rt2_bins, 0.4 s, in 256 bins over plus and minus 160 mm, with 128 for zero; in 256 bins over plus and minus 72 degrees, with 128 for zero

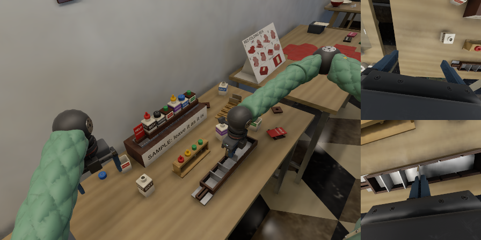R 619 22 82, 9 1 -100, 16 -99 0, 3. L 711 511 266, 0 0 -100, 0 -100 0, 110. Camera 216 522 807, 64 -42 -64, -60 -79 -9

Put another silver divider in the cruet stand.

0 126 128 122 128 128 128 255 128 128 128 128 128 128 0
